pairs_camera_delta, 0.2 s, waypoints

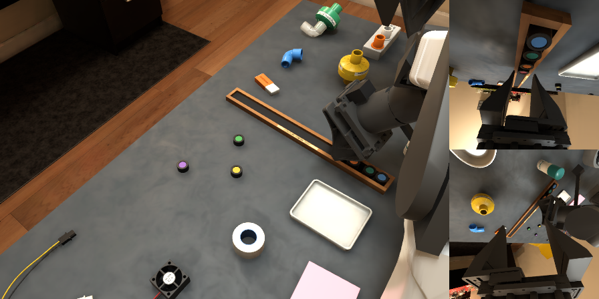R 286 -202 591, -23 83 51, 14 55 -82, 75. L 206 1 630, -44 20 88, -67 58 -46, 35. Camera 531, -5 -63 -78

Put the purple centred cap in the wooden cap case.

R: position x=+0 y=+1 z=+0 rotation rx=+0.1 ry=+0.5 rz=+0.5 | L: position x=-14 y=-9 z=-11 rotation rx=+0.5 ry=+0.3 rz=+0.2
